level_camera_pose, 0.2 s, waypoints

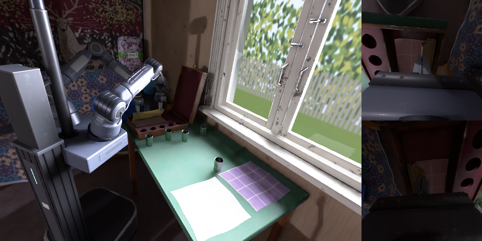R -126 568 1322, 0 100 0, 49 0 -87, 2. L -286 567 1232, 0 100 0, -49 0 87, 2. Base. Camera 669, 3 45 89, 100 -6 0
R469642580500600500549500413002 L428642558500600500451500587002 B500500500

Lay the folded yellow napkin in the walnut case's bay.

R470644578500600500547500412000 L430645556500600500453500588000 B500500501
